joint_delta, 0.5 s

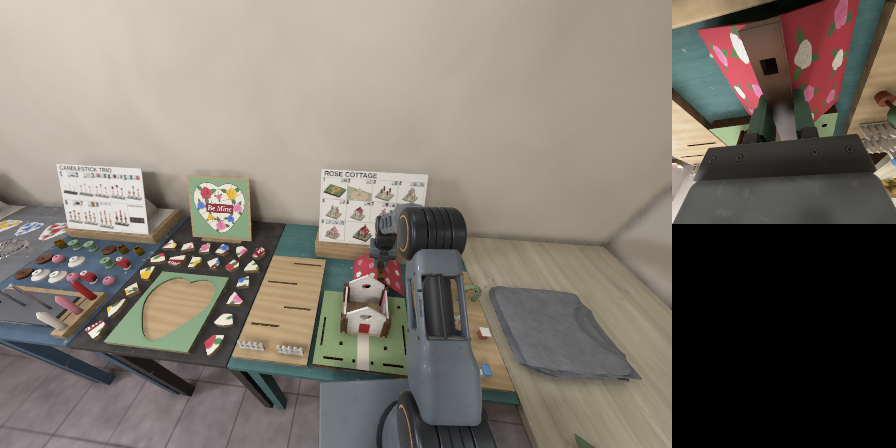R joints 3 46 90 0 44 6, 569 -29 83, 0 -1 -100, -15 -99 1, 24. Torso joints 550. Base. Camera 24 163 766, 75 -3 -66, -4 -100 0

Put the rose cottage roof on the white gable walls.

R500483502500516500492 B500500500
